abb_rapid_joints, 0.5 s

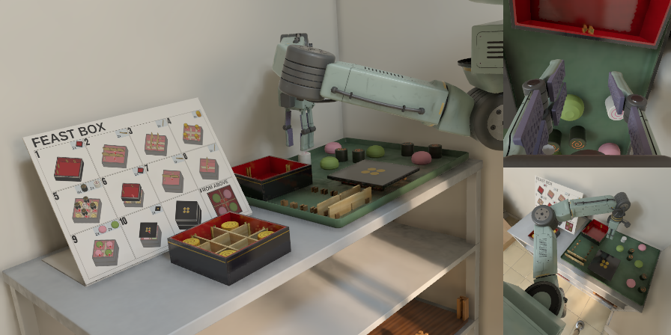R joints -45 108 87 94 -106 -90 -143, 764 -37 104, 5 0 -100, 100 6 5, 46. Torso joints 618. Base. Camera -222 1027 458, 71 -64 -28, -69 -72 -10
MoveAbsJ [-44.5,107.6,87.0,93.6,-105.6,-90.3,-143.0], vmax, fine, tool0;
g_MoveTo 46.4;
Set_torso [617.9];
Set_base [0.0,0.0,0.0];

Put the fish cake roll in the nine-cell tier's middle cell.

MoveAbsJ [-26.9,104.6,91.5,75.8,-103.2,-91.0,-137.1], vmax, fine, tool0;
